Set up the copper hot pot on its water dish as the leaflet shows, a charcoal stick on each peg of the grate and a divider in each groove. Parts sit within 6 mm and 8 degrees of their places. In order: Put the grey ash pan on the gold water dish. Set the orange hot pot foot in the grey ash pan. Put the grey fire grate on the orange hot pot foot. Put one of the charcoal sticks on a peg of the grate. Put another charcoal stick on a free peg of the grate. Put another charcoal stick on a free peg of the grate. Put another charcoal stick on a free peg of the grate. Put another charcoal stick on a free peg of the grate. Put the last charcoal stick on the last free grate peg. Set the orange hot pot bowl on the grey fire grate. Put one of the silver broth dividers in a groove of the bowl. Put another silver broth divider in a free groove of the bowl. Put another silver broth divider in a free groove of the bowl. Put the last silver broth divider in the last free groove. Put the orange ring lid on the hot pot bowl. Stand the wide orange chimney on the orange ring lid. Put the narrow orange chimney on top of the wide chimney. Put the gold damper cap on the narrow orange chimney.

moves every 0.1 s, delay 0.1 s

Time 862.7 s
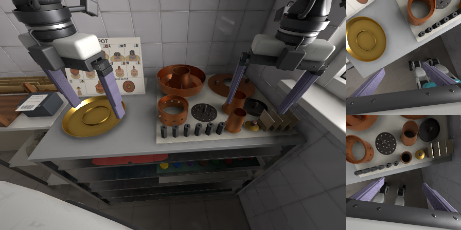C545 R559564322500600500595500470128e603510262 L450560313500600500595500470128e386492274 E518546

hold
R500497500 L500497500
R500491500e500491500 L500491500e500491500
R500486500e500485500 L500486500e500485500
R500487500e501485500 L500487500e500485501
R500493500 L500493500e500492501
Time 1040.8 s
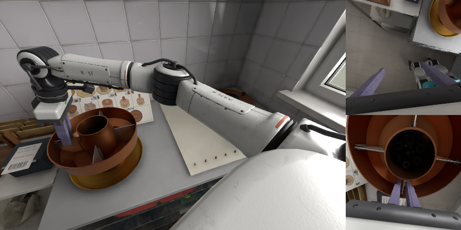C540 R409591322477597492532500405016e499536321 L403562232500600500577500564128e400494157 E460540

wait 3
R501493499
R501485500
R501474501
R503466502500500500526
R511461506
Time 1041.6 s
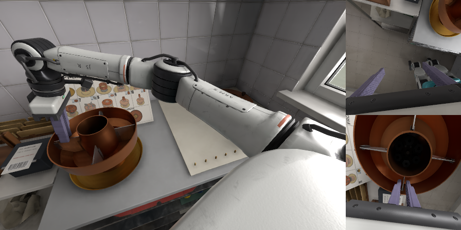C540 R410583322477597492532500405016e499531321 L403562232500600500577500564128e400494157 E460540

R519463512
R521475514500501500500
R520487513500503501500
R524493516500508501500
R531495522500513501500
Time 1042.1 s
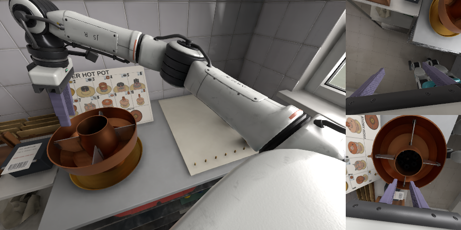C540 R420569328476597494528501404042e509526328 L403562232500600500577500564128e400494157 E460540

R539499527500515501500
R544504530500515502500
R545508530500514502500
R545511530499513501500
R544511530499512501500
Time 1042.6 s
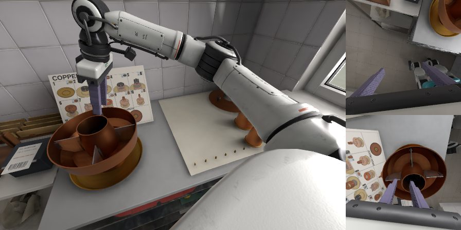C540 R442570344471596501501502400042e535530338 L402562232500600500577500564128e400494157 E460540

R545512530500512501500
R545512530500512501500
R545512530500512501500
R545512530500512501500
R545512531500512501500
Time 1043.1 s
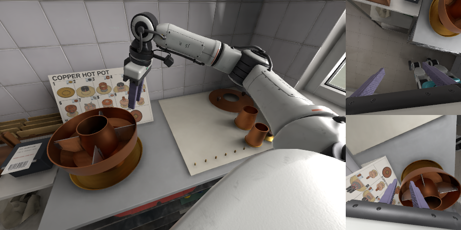C540 R466577360469595508478501402042e559536340 L402562232500600500577500564128e400494157 E460540

R545512531500513501500
R545512530500513501500
R545512530500512501500
R546512530500512501500
R546512531501512501500
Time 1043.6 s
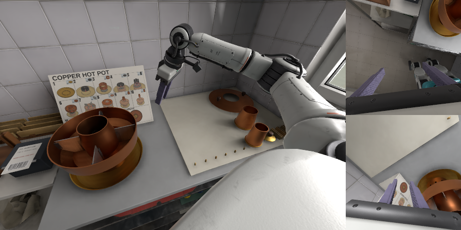C540 R491583377470594515456500410042e579539335 L403562232500600500577500564128e400494157 E460540

R546512531501512500500e527499488
R545511530501513500500
R545511530502513501500
R546512530502512501500
R547512531501512501500
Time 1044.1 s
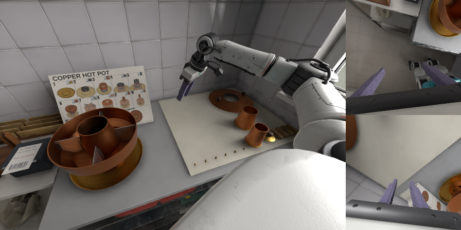C540 R516590394473593524436501423042e591540328 L402562232500600500577500564128e400494157 E460540

R546512531501513501500
R546512530501513500500
R546512530502512500500
R546512531502513501500
R546512530502514501500
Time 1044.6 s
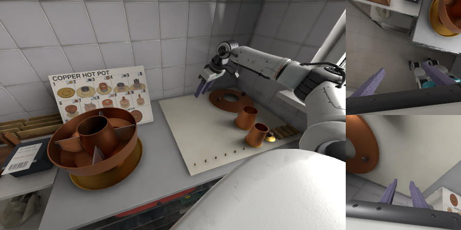C540 R541597410477592531420501440042e596541325 L403562232500600500577500564128e400494157 E460540

R545512530502515501500
R543512529502516501500
R540512526502515501500
R535512523502511500500
R530511520501506499500
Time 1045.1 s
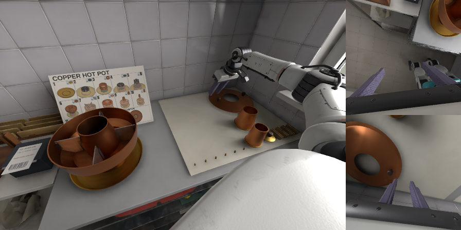C540 R563603424484591538408500462042e594542326 L403562232500600500577500564128e400494157 E460540

R521510515501503500500
R513509509501502500500
R507505504
hold
hold
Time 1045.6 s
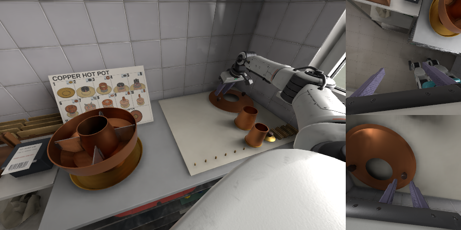C540 R573608431487591540405500468042e589544329 L402562232500600500577500564128e400494157 E460540

hold
R500506501
R499512501500501500500
R499518500
R500521499
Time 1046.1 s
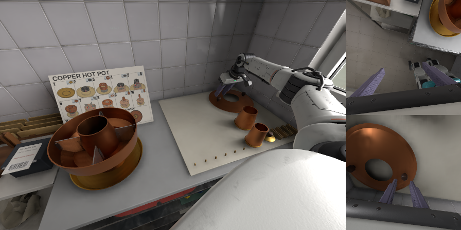C540 R573611431487591540405500469042e589546329 L403562232500600500577500564128e400494157 E460540

R500519500
R500512500
R499506500
hold
hold
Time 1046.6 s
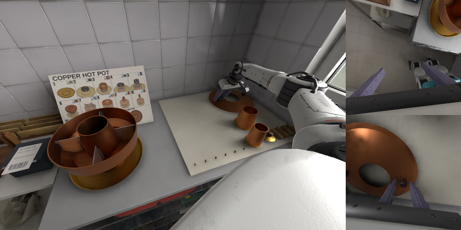C540 R573618431487590541405500469042e588548330 L403562232500600500577500564128e400494157 E460540

R500501500499500500460
R500501500499500500460
R500502500500500500460
R498502500500500501464
R500501500
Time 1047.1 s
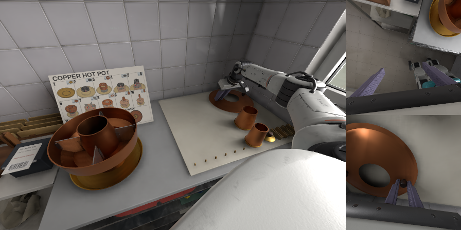C540 R573618431487591540405501469023e588548330 L403562232500600500577500564128e400494157 E460540

hold
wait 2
R500496500
R500491500498501501500
R498484500498502502500
R493479498498502503500
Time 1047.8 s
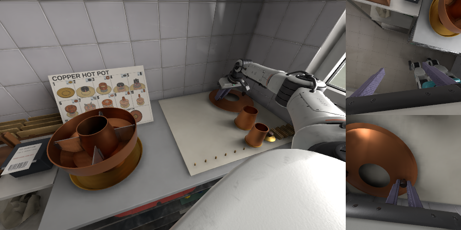C540 R572615431485591538405497470023e586547330 L402562232500600500577500564128e400494156 E460540

R485475495498501507500e503490500
R477472493497500510500e503488499
R475471491497500510500e504491499
R474471491497500509500
R472468490497500511500
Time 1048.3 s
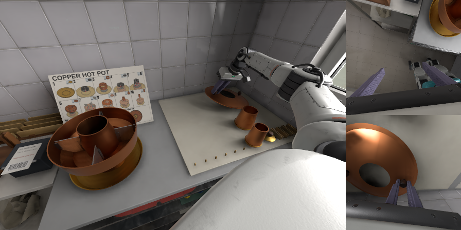C540 R561601427469590532406478472023e588542330 L402562232500600500577500564128e400494157 E460540

R467465488497499513500
R462466482498499510500
R459471476499500505500
R458477471500500502500
R458480469
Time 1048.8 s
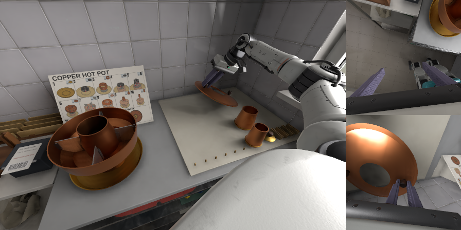C540 R543587418456585529411463474023e592540327 L402562232500600500577500564128e400494157 E460540

R457482469
R457482469
R457481469
R457481469
R457482468
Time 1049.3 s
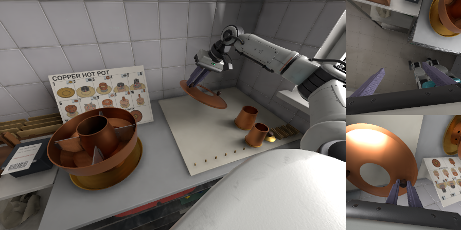C540 R519577401455585529411462474023e596539325 L402562232500600500577500564128e400494157 E460540

R457482468
R458481469e484496510
R458482469e481494511
R458482469e480493511
R458482469
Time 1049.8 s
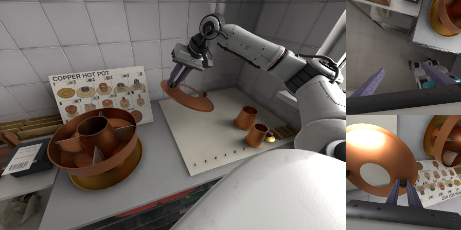C540 R496569384455585529411462474023e589538329 L402563232500600500577500564128e400494157 E460540

R457482468
R457481468
R458482469
R458482469
R458482469
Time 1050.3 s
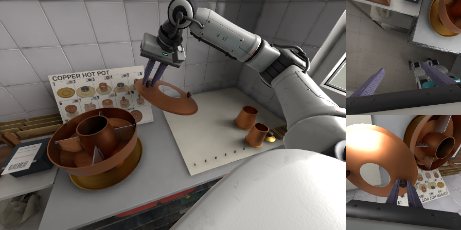C540 R471558365455585528411462474023e568532338 L402562232500600500577500564128e400494157 E460540

R458481469e459485506
R458482468e457483503
R458482468e457482500
R457482469e457483497
R458483469e454482493
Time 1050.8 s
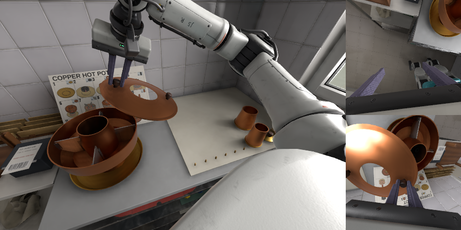C540 R447549348455585528411462474023e545524339 L402562232500600500577500564128e400494157 E460540

R458484468
R457485468501499500500
R457489468
R459494470
R466501475
